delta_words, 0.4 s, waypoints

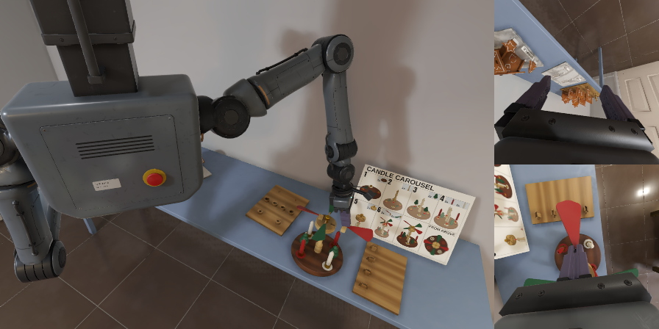R 382 735 667, 26 94 -20, -47 -6 -88, 3. L -601 691 868, -17 83 54, -96 -1 -29, 94. Base. Camera 1755, 2 59 80, 100 -4 0

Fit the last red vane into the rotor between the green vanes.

R left 33 up 24 away 25 tipaway 2 tipright 4 close 3 L right 0 tipaway 0 B500500500
